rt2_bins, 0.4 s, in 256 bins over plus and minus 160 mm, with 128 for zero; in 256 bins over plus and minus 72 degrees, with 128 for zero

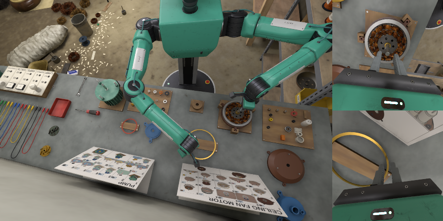R 720 -26 833, -1 -1 -100, 56 -83 0, 18. L 493 279 938, 0 -1 -100, -98 18 0, 31. Base. Camera 864 -38 1810, -38 -11 -92, -2 99 -12

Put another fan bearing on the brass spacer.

0 128 128 128 128 128 128 213 140 165 180 128 127 145 156 128 128 128
